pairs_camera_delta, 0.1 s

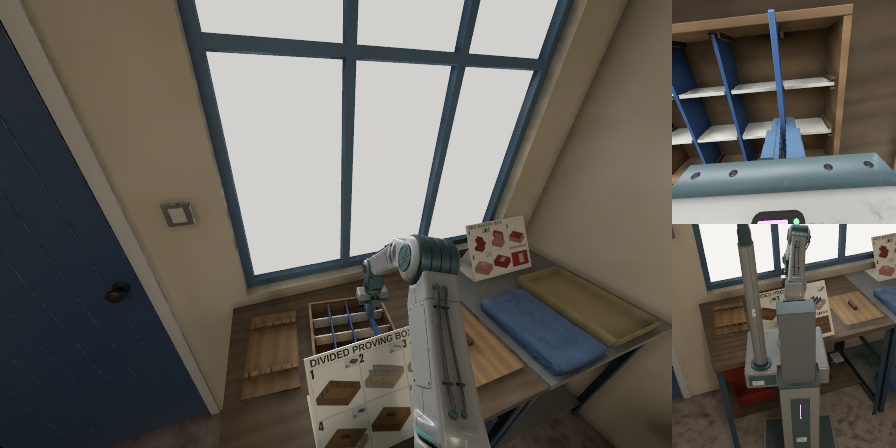R 136 353 895, 0 89 46, 98 -8 16, 5. Base. Camera 1632, 0 -88 -47

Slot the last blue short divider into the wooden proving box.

position x=+0 y=+9 z=+5 rotation rx=+0.1 ry=+0.0 rz=+0.0 grip=-5 | base forward=+0 left=+0 turn_left=+0.0
